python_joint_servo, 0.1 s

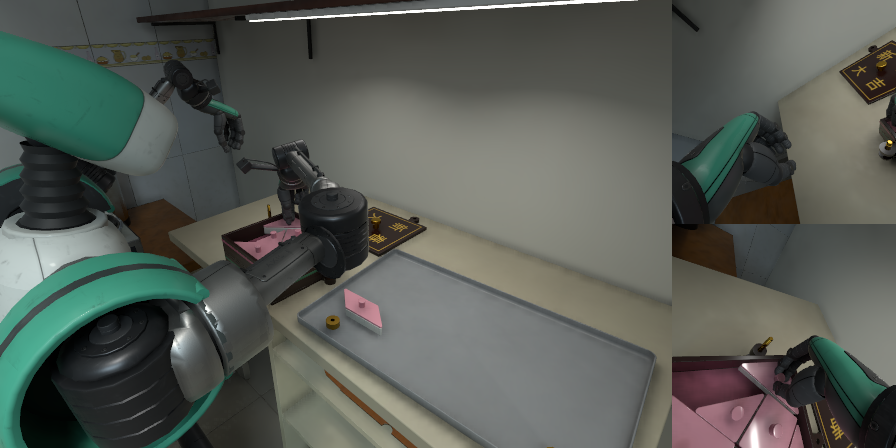R joints 105 -3 -89 65 84 -57 19, 546 214 94, -3 1 -100, 60 80 -1, 6, tips 15 35 124, 23 57 125, 6 54 125, -10 43 57, -22 41 52. L joints 71 69 -20 99 66 -98 23, 529 430 245, 1 -1 -100, -99 -17 -1, 18, tips 15 -30 124, 21 -63 125, 4 -63 125, -12 -64 121, -28 -65 109. Torso joints 187. Base. Camera 37 -533 529, 59 66 -46, 73 -68 -3
right.servo_j([1.828, -0.056, -1.556, 1.143, 1.458, -0.991, 0.327])
right.gripper.move(0.006)
right.move_thumb(0.015, 0.035, 0.124)
right.move_index(0.023, 0.057, 0.125)
right.move_middle(0.006, 0.054, 0.125)
right.move_ring(-0.010, 0.043, 0.057)
right.move_little(-0.022, 0.041, 0.052)
left.servo_j([1.232, 1.197, -0.351, 1.726, 1.144, -1.708, 0.403])
left.gripper.move(0.018)
left.move_thumb(0.015, -0.030, 0.124)
left.move_index(0.021, -0.063, 0.125)
left.move_middle(0.004, -0.063, 0.125)
left.move_ring(-0.012, -0.064, 0.121)
left.move_little(-0.028, -0.065, 0.109)
torso.move(0.187)
base.move(0.000, 0.000, 0.000)

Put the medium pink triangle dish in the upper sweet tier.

right.servo_j([1.824, -0.057, -1.557, 1.141, 1.455, -0.988, 0.328])
right.gripper.move(0.000)
right.move_thumb(0.015, 0.040, 0.122)
right.move_index(0.023, 0.054, 0.124)
right.move_middle(0.006, 0.052, 0.124)
right.move_ring(-0.010, 0.042, 0.057)
right.move_little(-0.021, 0.041, 0.053)
left.move_thumb(0.015, -0.029, 0.124)
left.move_ring(-0.012, -0.063, 0.121)
